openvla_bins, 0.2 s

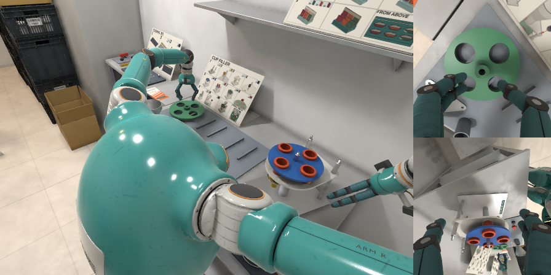R 410 153 637, -20 46 87, -93 19 -32, 126, tips 0 -75 146, 12 74 147, -12 74 147. L -113 -229 1317, -5 79 61, 99 12 -7, 53, tips 0 36 145, 12 -35 147, -12 -34 147. Base. Camera 748, 4 -78 -62

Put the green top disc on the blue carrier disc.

128 128 128 128 128 128 255 128 128 128 128 128 128 128 128 128 127 135 134 128 128 128 108 128 128 128 128 128 128 128 128 128 128 128 128
